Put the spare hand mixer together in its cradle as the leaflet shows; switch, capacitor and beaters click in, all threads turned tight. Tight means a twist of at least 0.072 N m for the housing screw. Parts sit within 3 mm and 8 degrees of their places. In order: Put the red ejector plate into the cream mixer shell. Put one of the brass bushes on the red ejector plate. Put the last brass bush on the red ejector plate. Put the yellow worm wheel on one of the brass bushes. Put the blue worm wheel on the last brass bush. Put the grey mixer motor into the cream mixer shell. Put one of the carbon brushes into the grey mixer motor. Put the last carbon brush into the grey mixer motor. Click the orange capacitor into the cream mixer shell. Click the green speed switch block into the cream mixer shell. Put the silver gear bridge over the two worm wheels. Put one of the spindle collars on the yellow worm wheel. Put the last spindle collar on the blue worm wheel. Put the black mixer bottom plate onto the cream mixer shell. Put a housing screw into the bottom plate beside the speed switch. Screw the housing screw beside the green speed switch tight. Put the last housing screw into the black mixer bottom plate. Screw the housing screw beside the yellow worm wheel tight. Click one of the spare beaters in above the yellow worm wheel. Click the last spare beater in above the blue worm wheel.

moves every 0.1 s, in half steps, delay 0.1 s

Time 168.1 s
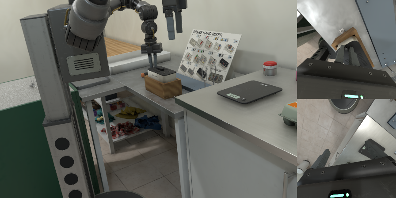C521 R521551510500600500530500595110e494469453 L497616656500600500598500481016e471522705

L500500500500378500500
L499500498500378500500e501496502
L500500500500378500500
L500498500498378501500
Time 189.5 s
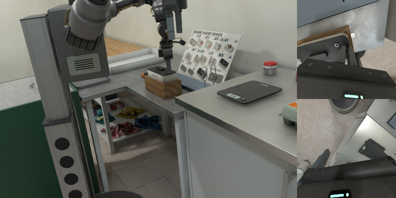C521 R521551510500600500530500595110e494469453 L516615619500600499490499401008e503516671

L500500500500620500500e501490493
L500500500500622500500
L500500500499622498500
L500500500499622498500e498490496
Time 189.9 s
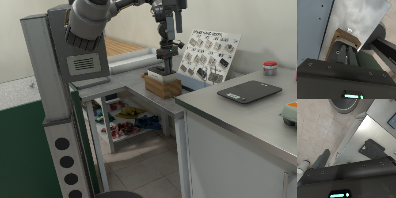C521 R521551510500600500530500595110e494469453 L516615619500600500418500442008e503515670

L500500500500620500500
L500500500500620500500
L500500500499622498500
L500500500499620498500e500488494
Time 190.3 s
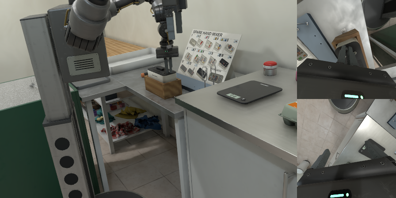C521 R521551510500600500530500595110e494469453 L516615619500600499403500524008e503513669

L500500500500622500500
L500500500500614500510
L500500500500574500508
L500500500500530500500
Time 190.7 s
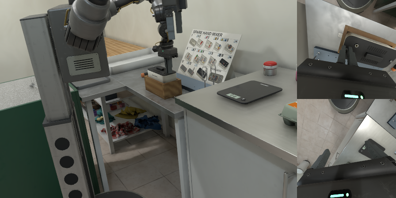C521 R521551510500600500530500595110e494469453 L516615619499600499454500589008e503511668

hold
L500500500500492500500
L499500498500452500500
L500500500500408500500e500502500
